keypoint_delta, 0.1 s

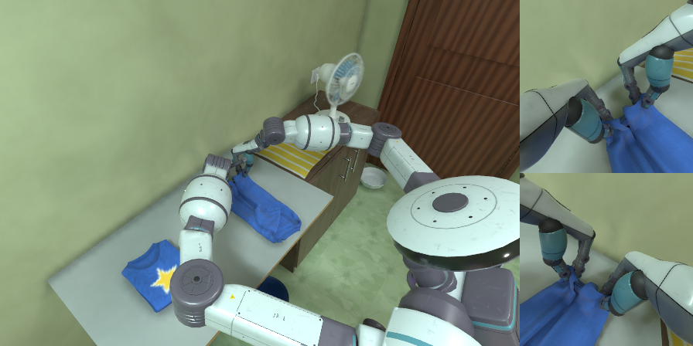R -85 907 972, -11 98 -19, -86 0 51, 2, tips 22 42 154, 30 62 155, 6 66 155. L -155 907 898, 17 98 12, 55 0 -84, 1, tips 21 -42 154, 30 -63 155, 6 -63 155. Camera 970, 0 69 73, 100 0 0

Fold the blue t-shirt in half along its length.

R502496499497500503505500498t501519494i499488495m500494497 L502496499498500503503500496t502482495i499513496m501506497
